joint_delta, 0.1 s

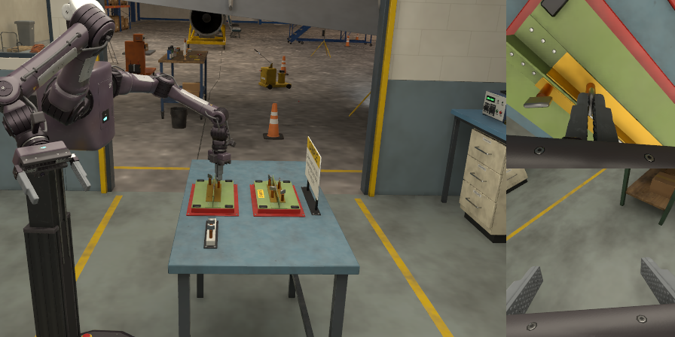R joints 148 20 79 123 70 -13 -27, 227 -672 445, 59 -54 -60, -67 -74 1, 110. L joints 75 60 -103 67 -64 3 -37, 488 467 89, -1 0 -100, 70 -71 0, 5. Torso joints 905. Base. Camera 654 -1697 853, 0 95 -31, 100 2 3

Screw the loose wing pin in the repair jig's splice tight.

R500499500500500500500500 L524496459504513513248515 B500500500
